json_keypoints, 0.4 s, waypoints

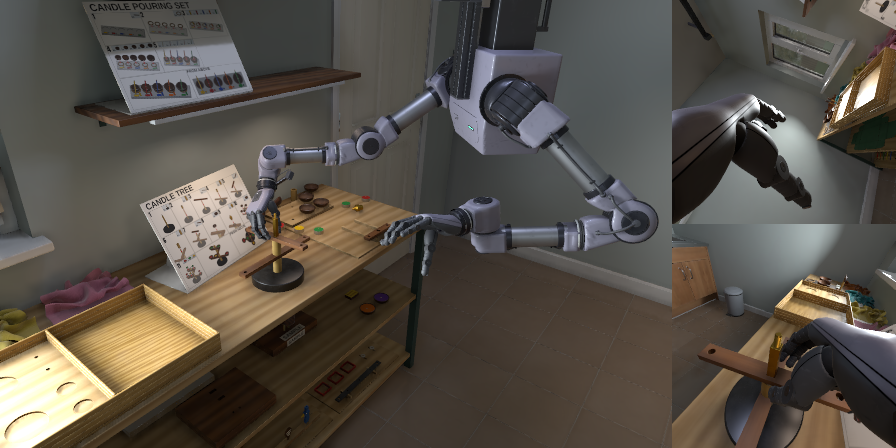R 627 -64 160, -31 29 -90, 65 76 2, 38, tips 15 20 124, 23 73 125, 5 73 125, -11 40 66, -27 38 59. L 314 365 309, 59 53 -61, -77 13 -62, 96, tips 15 12 123, 26 -105 124, 5 -106 125, -16 -106 122, -40 -102 103. Base. Camera 568 1291 851, -9 -89 -44, -100 10 1
{"right": {"points": [664.7, -98.6, 268.3, 608.5, -85.4, 159.2, 646.2, -41.7, 160.3], "thumb": [14.6, 20.4, 124.2], "index": [22.8, 73.1, 125.2], "middle": [5.0, 73.2, 125.0], "ring": [-11.3, 40.3, 65.7], "little": [-27.1, 38.0, 59.3]}, "left": {"points": [243.3, 301.3, 382.6, 268.9, 373.0, 273.2, 358.3, 357.7, 345.5], "thumb": [15.0, 12.0, 123.1], "index": [25.9, -105.4, 124.4], "middle": [5.0, -106.2, 125.3], "ring": [-16.1, -106.4, 121.7], "little": [-39.7, -102.0, 103.2]}, "base": [0.0, 0.0, 0.000]}

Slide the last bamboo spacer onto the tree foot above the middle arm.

{"right": {"points": [680.6, -142.9, 303.4, 624.6, -125.1, 194.2, 670.3, -82.9, 195.4], "thumb": [14.7, 18.0, 124.2], "index": [22.6, 75.2, 125.2], "middle": [5.0, 75.4, 125.0], "ring": [-11.5, 40.3, 65.4], "little": [-27.2, 38.0, 59.4]}, "left": {"points": [244.1, 300.9, 382.6, 269.7, 372.5, 273.2, 359.0, 357.2, 345.6]}, "base": [0.1, 0.2, 0.000]}
